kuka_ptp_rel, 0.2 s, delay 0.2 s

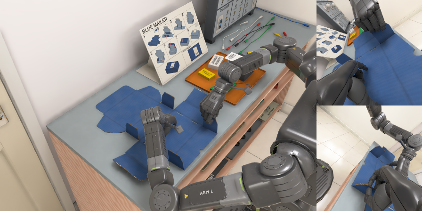R joints 83 45 -87 118 91 -53 -18, 372 -53 57, 0 1 -100, 6 100 1, 0, tips 18 38 105, 20 52 107, 6 44 69, -10 40 61, -21 40 55. L joints 57 33 -52 92 80 -74 -37, 491 92 14, 1 0 -100, -16 99 0, 69, tips 15 10 122, 15 -104 124, 6 -44 75, -10 -40 66, -22 -39 60. Torso joints 251. Base. Camera 28 738 952, 45 -56 -69, -78 -63 0

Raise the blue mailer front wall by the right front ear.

R: PTP_REL {A1 0.09, A2 -1.96, A3 0.76, A4 -5.68, A5 2.72, A6 -1.19, A7 -4.40}
R: SET_middle({middle_x 0.0, middle_y 0.0, middle_z -1.5})
R: SET_little({little_x -0.4, little_y 0.1, little_z -1.0})
L: PTP_REL {A1 -0.07, A2 -0.01, A3 -0.02, A4 -0.07, A5 -0.01, A6 0.05, A7 -0.08}
L: GRIP(53.1)
